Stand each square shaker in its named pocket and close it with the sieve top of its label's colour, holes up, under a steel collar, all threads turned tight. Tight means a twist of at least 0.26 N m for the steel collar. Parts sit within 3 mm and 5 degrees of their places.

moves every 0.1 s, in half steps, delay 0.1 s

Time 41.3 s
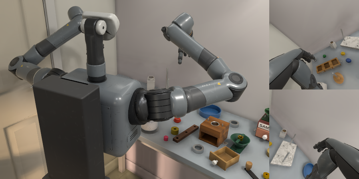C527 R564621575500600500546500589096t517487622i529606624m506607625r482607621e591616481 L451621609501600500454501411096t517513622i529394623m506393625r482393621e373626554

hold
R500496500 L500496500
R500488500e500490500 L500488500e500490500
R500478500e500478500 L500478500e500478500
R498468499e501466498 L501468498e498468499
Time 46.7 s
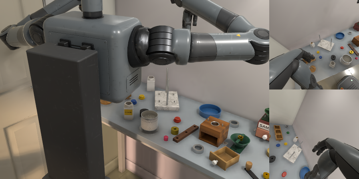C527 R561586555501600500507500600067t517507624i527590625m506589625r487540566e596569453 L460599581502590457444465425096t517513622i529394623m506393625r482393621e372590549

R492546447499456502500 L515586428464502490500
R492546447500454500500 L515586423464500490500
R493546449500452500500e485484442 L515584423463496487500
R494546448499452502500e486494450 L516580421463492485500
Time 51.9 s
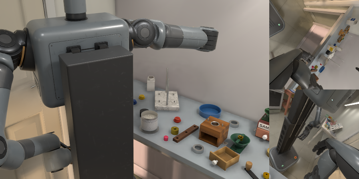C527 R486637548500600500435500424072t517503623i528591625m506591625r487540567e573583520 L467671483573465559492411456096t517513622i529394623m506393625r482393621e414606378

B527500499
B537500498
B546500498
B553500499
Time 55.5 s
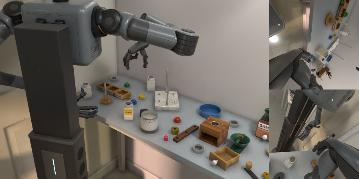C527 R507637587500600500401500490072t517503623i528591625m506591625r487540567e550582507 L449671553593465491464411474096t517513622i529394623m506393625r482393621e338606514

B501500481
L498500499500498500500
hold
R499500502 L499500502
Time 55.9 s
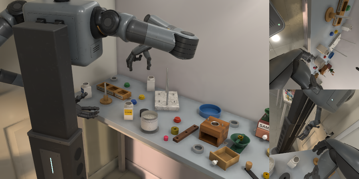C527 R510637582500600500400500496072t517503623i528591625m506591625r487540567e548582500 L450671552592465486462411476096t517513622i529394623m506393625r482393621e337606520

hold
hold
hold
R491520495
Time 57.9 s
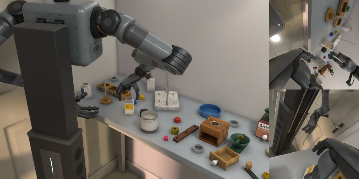C527 R496676574500600500400500506072t517503623i528591625m506591625r487540567e542596497 L450671552593465487462411476096t517513622i529394623m506393625r482393621e337606520

R508494553
R506494560
R505502547
R504510528
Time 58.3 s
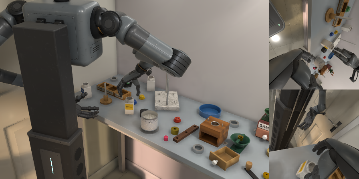C527 R497675584500600500400500505072t517503623i528591625m506591625r487540567e543602504 L450671552593465487462411476096t517513622i529394623m506393625r482393621e337606520

R501508510
R499502502502502501500
hold
R500500500500500500500
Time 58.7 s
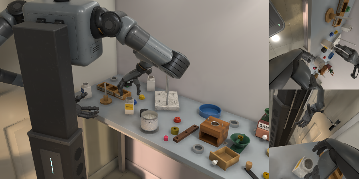C527 R498676588500600500400500506072t517503623i528591625m506591625r487540567e543605507 L450671552593465487462411476096t517513622i529394623m506393625r482393621e337606520

hold
R500502500t500504500i500498500m500497500
R500514500t500506500i500496500m500495500
R499528502t500506500i500496500m500495500
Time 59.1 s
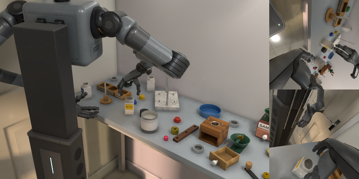C527 R498676588500600500400500506071t517503623i528591625m506591625r487540567e543605507 L450671553593465487462411476096t517513622i529394623m506393625r482393621e337606520

R499540502t500505500i500496500m500495500
R499546502t500505500i500496500m500495500
R499546502t500505500i500496500m500495500
R499538502t500504500i500496500m500495500
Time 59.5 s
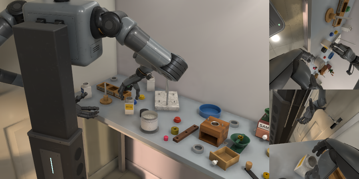C527 R497684588500600500400500506059t517510623i527586625m506584625r487540567e541608508 L450671552593465487462411476096t517513622i529394623m506393625r482393621e337606520

R500524500t500504500i500495500m500495500
R501512498t500504500i500495500m500495500
R501506498t500504500i500495500m500495500
Rt500499500i500495500m500500499
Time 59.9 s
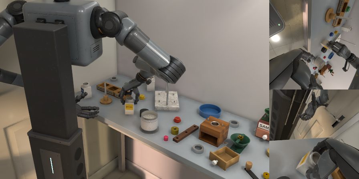C527 R497690588500600500400500506048t517515623i527580625m506579625r487540567e539611509 L450671553593465487462411476096t517513622i529394623m506393625r482393621e337606520

Ri500498500m500501500
Rt500509499i500496499m500495499r500500499
Rt501521497i499492499m500490498r500500497
Rt502528494i499488498m500487497
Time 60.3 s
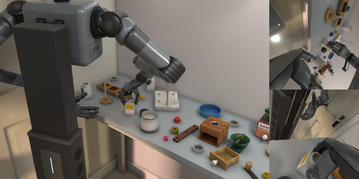C527 R497690588500600500400500506045t517515623i526577625m506577624r487540566e539611509 L450671552593465487462411476096t517513622i529394623m506393625r482393621e337606520

R499496502r500500497
R496476507500502500500t503527494i499487498m500486497r500500497
R491456518500506500500i499486498m500486496r500500497
R479454548500512500500r500500497
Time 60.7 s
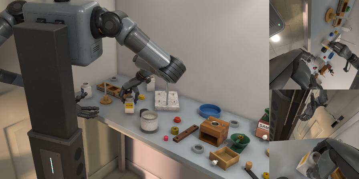C527 R497687589500600500400500507043t517517623i526577625m506576625r487540562e540611509 L450671553593465487462411476096t517513622i529394623m506393625r482393621e337606520

R465460582500520500500
R457468604500530500500r500501497
R452476611500536500500
R450480615500540500500
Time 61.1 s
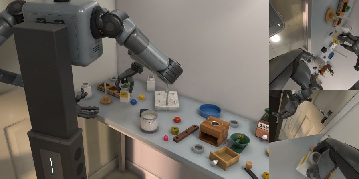C527 R489679607500600499403500524043t517517623i526577625m506576624r487541559e538616518 L450671552593465487462411476096t517513622i529394623m506393625r482393621e337606520

R450480615502542501500r500501498
R450480615503540499500e452544576
R452484611503536499500e449538579
R455492603502530501500e450528577
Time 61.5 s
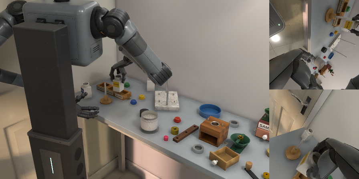C527 R479675632500600499414500551043t517517623i526577625m506576624r487542557e530625535 L450671552593465487462411476096t517513622i529394623m506393625r482393621e337606520

R460502590500524500500
R473518561501516498500
R486528531503508499500
R498522508
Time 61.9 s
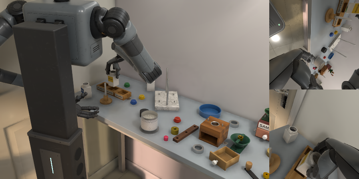C527 R471677648500600499423501564043t517517623i526577625m506576624r487542556e521630550 L450671553593465487462411476096t517513622i529394623m506393625r482393621e337606520

R502506501
R501500498
hold
hold
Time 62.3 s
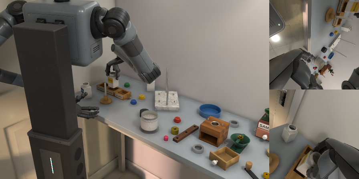C527 R471679649500600500423500564043t517517623i526577625m506576624r487542556e520630551 L450671552593465487462411476096t517513622i529394623m506393625r482393621e337606520

R500506500500502500500
R499512497
R499512497
R499512497
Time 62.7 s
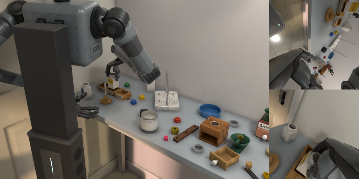C527 R471680648500600500424500565043t517517623i526577625m506576624r487542556e519631550 L450671553593465487462411476096t517513622i529394623m506393625r482393621e337606520

R498514499
R498518499
R500522500
R500526500
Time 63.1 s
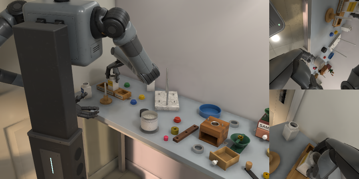C527 R471684648500600500424500565043t517517623i526577625m506576624r487542556e519631550 L450671553593465487462411476096t517513622i529394623m506393625r482393621e337606520

R500524500
R500518500
R500508500
hold
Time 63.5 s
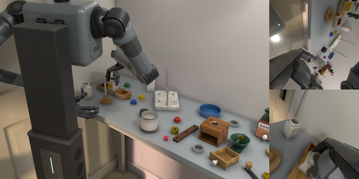C527 R471688648500600500424500565043t517517623i526576625m506576624r487542556e517632550 L450671552593465487462411476096t517513622i529394623m506393625r482393621e337606520

hold
R500504500t503521496i499490498m500490497r500501500
Rt501507499i500497499m500496499
Rt500499500i500501500m500501500r500499500
R501502498t500499500i500501500m500501500r500499500
Rt500499500i500502500m500502500
Rt500498500i500502500m500502500
Rt500497500i500504500m500504500
R500500500t500497500i500503500m500503500
Ri500501500m500501500r500499504
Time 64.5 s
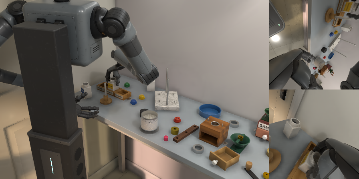C527 R471689648500600500424500565051t516513623i527580625m506580624r487542556e517632550 L450671553593465487462411476096t517513622i529394623m506393625r482393621e337606520

R499498502t501500500r500499505
R500494500t500501500r500499505
R500476500t500501500r500499506
R501456498r500500505
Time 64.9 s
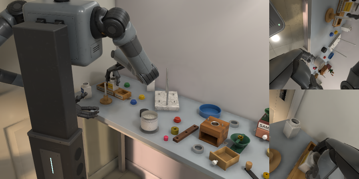C527 R471688648500600500424500565053t517512623i527581625m506581624r487541561e518632550 L450671553593465487462411476096t517513622i529394623m506393625r482393621e337606520

R505438499500502500500r500500504
R516434493500506500500
R542448481500516500500
R571468467500524500500
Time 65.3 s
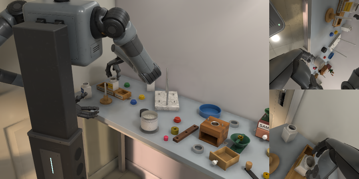C527 R473676648500600500425500566053t517512623i527581625m506581624r487540566e521630549 L450671553593465487462411476096t517513622i529394623m506393625r482393621e337606520

R590482458500534500500
R599492454500542500500
R602502454498548499500e502500415
R599512454498550499500e490502419
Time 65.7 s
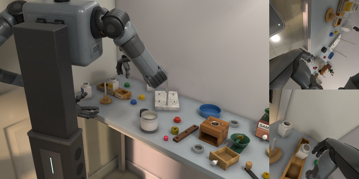C527 R490671640500600501444499583053t517512623i527581625m506581624r487540566e526629534 L450671552593465487462411476096t517513622i529394623m506393625r482393621e337606520

R590534458498548499500
R579554465498544499500
R558572474501538498500
R535578484501530498500
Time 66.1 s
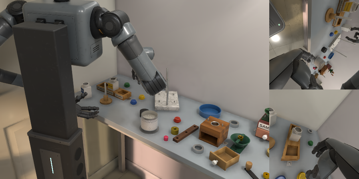C527 R510678630499600500476500597053t517512623i527581625m506581624r487540566e522630518 L450671552593465487462411476096t517513622i529394623m506393625r482393621e337606520

R516566493500518500500
R504544498498510499500
R500522500
hold
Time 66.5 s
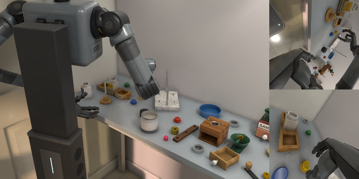C527 R515691628500600500491500600052t517512623i527581625m506581624r487540566e516633515 L450671553593465487462411476096t517513622i529394623m506393625r482393621e337606520

hold
hold
R497512501t500505500i500495500m500495500
R496524500
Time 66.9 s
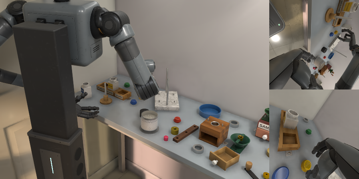C527 R515692628500600499492501600052t517512623i527581625m506581624r487540566e515633516 L450671552593465487462411476096t517513622i529394623m506393625r482393621e337606520

R497528498t500505500i500495500m500495500
R498528499t500504500i500495500m500495500
R500524500t500504500i500495500m500495500
R500516500t500504500i500495500m500495500
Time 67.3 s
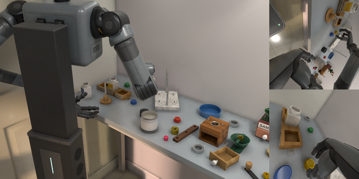C527 R514698628500600499492501600041t517517623i526575625m506575624r487540566e514634516 L450671553593465487462411476096t517513622i529394623m506393625r482393621e337606520

R500508500t500504500i500495500m500495500
Rt500504500i500495500m500495500
R500500500t500504500i500495500m500495500
Rt500504500i500495500m500495500
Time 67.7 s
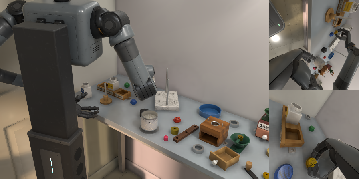C527 R514700628500600499492501600032t517521624i526570625m506569624r487540566e513634517 L450671553593465487462411476096t517513622i529394623m506393625r482393621e337606520

Rt500504500i500495500m500495500
Rt500501500i500495500m500495500
Rt500503499i500499499m500499499
Rt501510498i500497499m500497499r500500498
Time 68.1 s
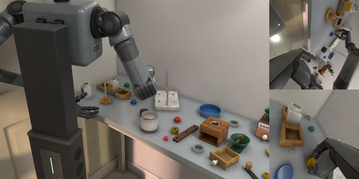C527 R514700628500600500492500600023t517524624i525564625m506564625r487540566e513634517 L450671552593465487462411476096t517513622i529394623m506393625r482393621e337606520

R500498500t501516496i500495498m500495497r500500497
R497480501500498500500t501517496i499493498m500494497
R490458506502492501500i499491498m500492497r500500497
R467442516502478501500r500500497
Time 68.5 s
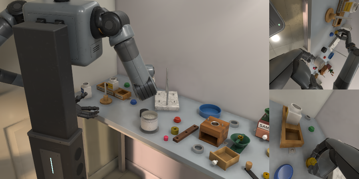C527 R514698628500600499491501600021t517527623i525564624m506564624r487540564e514634516 L450671553593465487462411476096t517513622i529394623m506393625r482393621e337606520

R442436526500466500500
R426438535500452500500t502515496r500500497
R416442539500444500500e538484565
R414444539499438502500e535484579
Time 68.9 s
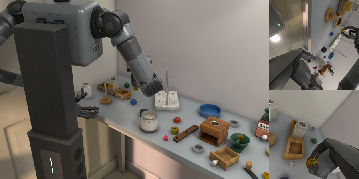C527 R503686633500600500468500595021t516526623i525564625m506564624r487540561e521631522 L450671552593465487462411476096t517513622i529394623m506393625r482393621e337606520

R412446538499436502500r500501498
R412446538500440500500
R414450539500446500500
R423462536499458502500r500501499
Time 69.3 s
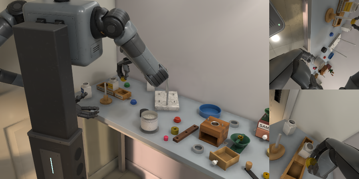C527 R485674641501600500430500571021t517526623i525564625m506564624r487541558e527628540 L450671553593465487462411476096t517513622i529394623m506393625r482393621e337606520

R438480530499470502500
R459502518499482502500
R479516508501490503500
R495516501
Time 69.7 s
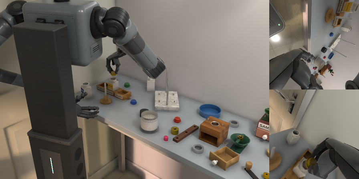C527 R471669648500600499414501552021t517526623i525564625m506564624r487542557e525626554 L450671553593465487462411476096t517513622i529394623m506393625r482393621e337606520

hold
R500500500
hold
R499502502
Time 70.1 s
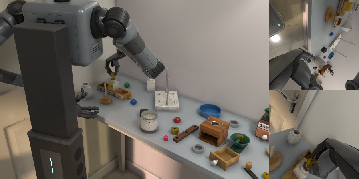C527 R471671648500600500414500550021t517526623i525564625m506564624r487542557e524626555 L450671552593465487462411476096t517513622i529394623m506393625r482393621e337606520

R500508500
R500516500
R500518500
R500516500
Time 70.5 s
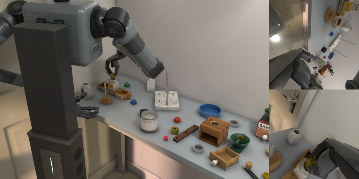C527 R470673648500600500414500550021t517526623i525564625m506564624r487542557e524626555 L450671553593465487462411476096t517513622i529394623m506393625r482393621e337606520

R498512499
R498512499
R500514500
R502514501
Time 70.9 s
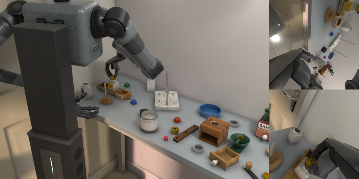C527 R470676648499600500414500550021t517526623i525564625m506563624r487542557e523627554 L450671553593465487462411476096t517513622i529394623m506393625r482393621e337606520

hold
R500504500
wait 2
Rt501508499i500496499m500496499
Rt500501500i500500501m500500501
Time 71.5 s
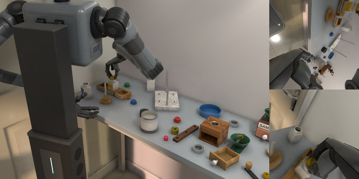C527 R470677648500600500414499550022t517525624i525564625m506563625r487542557e523627554 L450671552593465487462411476096t517513622i529394623m506393625r482393621e337606520

R500502500t500499500i500501500m500501500
Rt500499500i500502500m500502500
Rt500498499i500502499m500502499
Rt500498500i500503500m500503500
Rt500492500i501510500m500511500r500499503
R500500500t500487500i501515500m500518500r500499505
